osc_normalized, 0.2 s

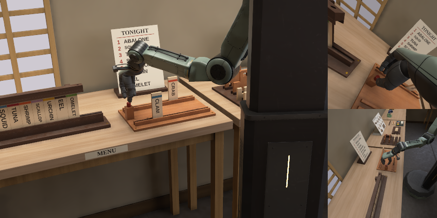R 432 526 104, 4 2 -100, 92 38 4, 26, tips 20 34 149, 27 79 150, 6 78 150, -16 79 146. Camera -1300 333 757, 92 2 -38, 1 -100 -4

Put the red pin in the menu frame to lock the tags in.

[0.006, -0.003, -0.090, -0.002, 0.001, -0.013, 0.68, 0.001, 0.013, 0.000, 0.000, -0.016, 0.000, 0.000, -0.021, 0.000, 0.000, -0.022, 0.000]
